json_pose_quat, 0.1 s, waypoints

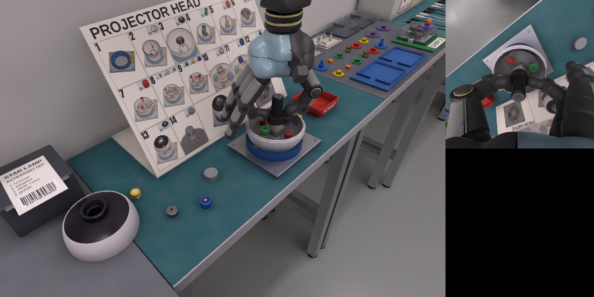R 554 -380 82, -1 -1 -100, 69 72 -1, 30, tips 0 -28 158, 30 98 175, 0 25 159, -30 98 175. Camera 313 72 439, 49 -57 -66, -78 -62 -4
{"arm": {"position": [0.554, -0.380, 0.082], "rotation": [0.003, -0.372, -0.928, 0.005], "gripper": 0.030, "thumb": [0.000, -0.028, 0.158], "index": [0.030, 0.098, 0.175], "middle": [0.000, 0.025, 0.159], "ring": [-0.030, 0.098, 0.175]}}

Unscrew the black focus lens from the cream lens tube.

{"arm": {"position": [0.554, -0.380, 0.080], "rotation": [-0.001, -0.062, -0.998, 0.002], "gripper": 0.016, "thumb": [0.000, -0.025, 0.156], "index": [0.030, 0.098, 0.176], "middle": [0.000, 0.018, 0.157], "ring": [-0.030, 0.098, 0.176]}}
